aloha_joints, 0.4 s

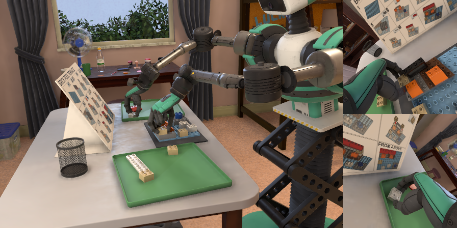R joints 118 57 -124 88 60 -70 97, 607 -419 29, -1 -1 -100, 56 -83 0, 26, tips 15 27 124, 24 68 125, 6 68 125, -10 43 56, -22 42 51. L joints 97 8 -92 87 47 -80 82, 559 -100 53, 0 0 -100, -100 3 0, 26, tips 15 -26 124, 24 -68 125, 6 -68 124, -10 -43 56, -22 -42 51. Torso joints 173. Base. Camera 830 967 459, -26 -92 -30, -96 29 -4
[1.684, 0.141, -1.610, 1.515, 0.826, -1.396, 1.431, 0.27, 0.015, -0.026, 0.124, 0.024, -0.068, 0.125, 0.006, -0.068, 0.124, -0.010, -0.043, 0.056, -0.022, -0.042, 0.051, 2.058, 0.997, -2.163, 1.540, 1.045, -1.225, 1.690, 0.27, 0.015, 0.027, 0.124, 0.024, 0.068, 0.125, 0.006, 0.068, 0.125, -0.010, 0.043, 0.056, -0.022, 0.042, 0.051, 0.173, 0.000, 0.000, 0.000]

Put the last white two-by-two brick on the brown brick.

[1.689, 0.145, -1.604, 1.523, 0.833, -1.403, 1.425, 0.32, 0.015, -0.024, 0.124, 0.024, -0.071, 0.125, 0.006, -0.071, 0.125, -0.010, -0.043, 0.056, -0.021, -0.041, 0.051, 2.092, 1.018, -2.147, 1.581, 1.049, -1.249, 1.652, 0.11, 0.019, 0.055, 0.114, 0.022, 0.052, 0.120, 0.006, 0.055, 0.120, -0.010, 0.043, 0.056, -0.021, 0.041, 0.051, 0.172, 0.000, 0.000, 0.000]
